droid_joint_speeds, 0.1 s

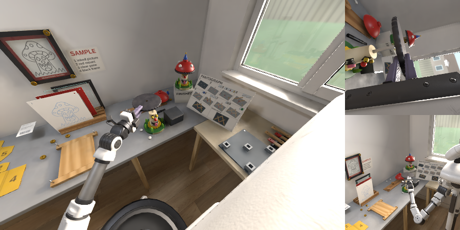R joints -72 52 86 130 115 26 -85, 741 -144 1017, 63 -78 -1, 0 -1 100, 12. Torso joints 619. Base. Head -31 43. Camera 241 -43 1416, 63 -38 -68, -52 -85 0

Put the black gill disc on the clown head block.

[0.44, -0.02, -0.15, -0.24, 0.35, -0.02, -0.25, 1.00, 0.002, 0.000, 0.000, 0.00, 0.00, 0.00]
